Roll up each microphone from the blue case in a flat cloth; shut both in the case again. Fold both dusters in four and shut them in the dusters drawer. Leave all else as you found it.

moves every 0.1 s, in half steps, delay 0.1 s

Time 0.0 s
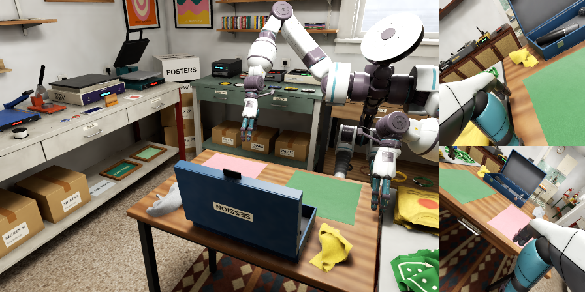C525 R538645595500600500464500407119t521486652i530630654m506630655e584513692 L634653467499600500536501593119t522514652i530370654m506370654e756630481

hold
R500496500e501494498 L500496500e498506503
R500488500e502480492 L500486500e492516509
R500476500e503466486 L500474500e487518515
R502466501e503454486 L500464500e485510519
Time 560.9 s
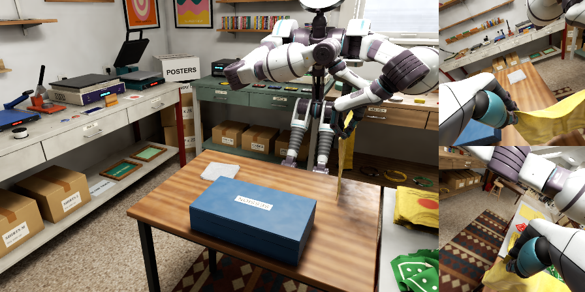C525 R627596523501600503587500451000t520549654i528564655m506562655e522574603 L600595473507598519594500467000t522448654i533434656m506440654e692558531

R467528519 L466524517
R464524521 L461522520
R461522520 L459520521
R459518521 L459520521
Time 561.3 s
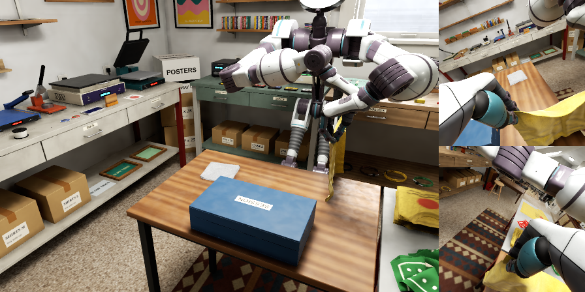C525 R620601527501600503587500451000t520549654i528564655m506562655e517579608 L593600476507598520594500467000t522448654i533434656m506440654e690561531

R459520521 L461520520e485506501
R459520521 L461522520
R461520520 L461520520
R459522521e468508534 L462524522
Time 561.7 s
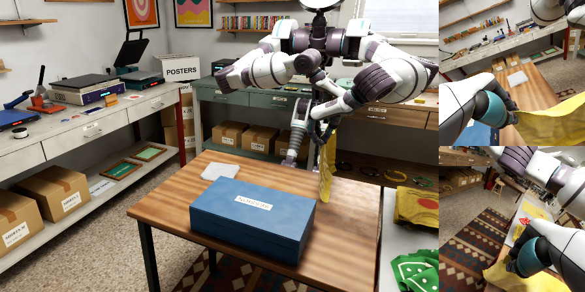C525 R612605531502600503587500451000t520549654i528564655m506562655e511582614 L585604480507598520594500467000t522448654i533434656m506440654e686563531

R462522522 L461522520
R459522521 L461522520
R461522520 L461522520
R461522520 L463524519
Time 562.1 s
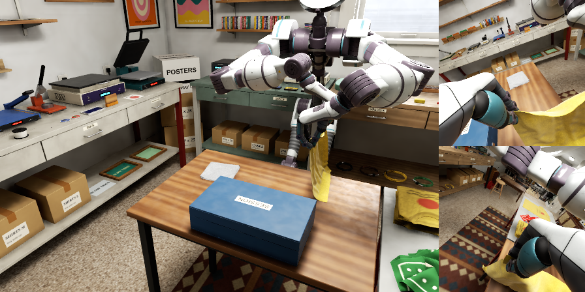C525 R604610535502600503587500451000t520549654i528564655m506562655e505584621 L577608484507598520594500467000t522448654i533434656m506440654e682566532

R461524520 L463526519
R463526519 L464530521e481508503
R463528519 L465528520
R464528518 L466526517
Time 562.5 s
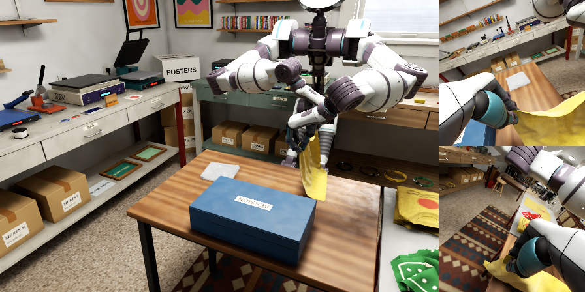C525 R596615539502600503587500451000t520549654i528564655m506562655e500587629 L569614488507598520594500467000t522448654i533434656m506440654e677568532

R464530518 L464530518
R466530517 L464532518
R464532518 L468532517
R467534519e480508535 L470534516
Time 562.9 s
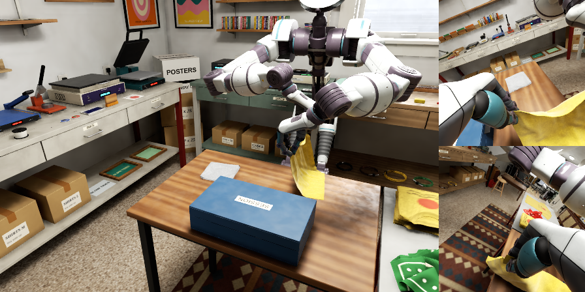C525 R589621543502600503587500451000t520549654i528564655m506562655e496589636 L562620492507598520594500467000t522448654i533434656m506440654e673571533

R468534517 L470536516
R472536515 L472536515
R472536515 L473536514
R473534514 L475534513
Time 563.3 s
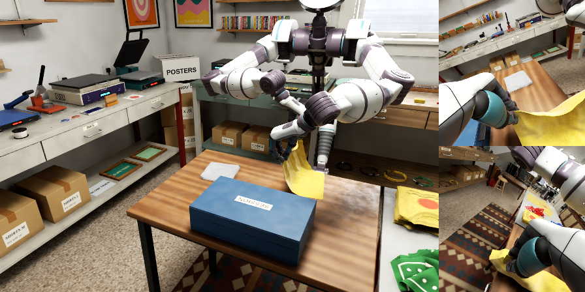C525 R583628546502600503587500451000t520549654i528564655m506562655e492592643 L556627495507598520594500467000t522448654i533434656m506440654e668575535

R477530512 L480530513e485508506
R484522508 L485522510e490504503
R491512505 L489512506
R495506503
